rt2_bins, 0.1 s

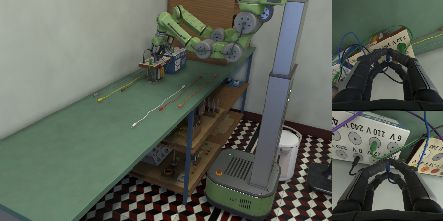R 693 -112 187, 30 8 -95, -25 97 0, 0, tips 18 -2 146, 18 6 148, -18 5 147, -18 -4 147. L 642 127 185, 26 -15 -95, 50 86 1, 0, tips 18 5 147, 18 -6 148, -18 -7 148, -18 9 148. Base. Camera -277 1800 742, 40 -80 -44, -89 -46 3

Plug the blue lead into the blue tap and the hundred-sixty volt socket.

0 128 129 126 128 128 128 255 128 128 128 128 128 128 128 127 129 128 128 128 128 128 125 128 128 128 255 128 128 128 128 128 128 128 128 128 128 128 128 128 128 128
